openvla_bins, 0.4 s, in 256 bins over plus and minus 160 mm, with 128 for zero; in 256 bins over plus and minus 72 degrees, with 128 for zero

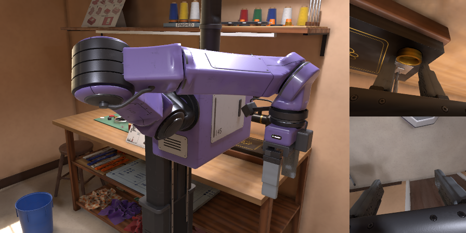R 214 130 595, -1 96 29, 64 -22 74, 94. L 266 107 1604, 23 68 70, -90 -12 42, 42. Base. Camera 1445, 1 -96 -29

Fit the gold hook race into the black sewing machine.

128 128 128 128 128 128 255 127 130 128 128 128 128 89 128 128 128
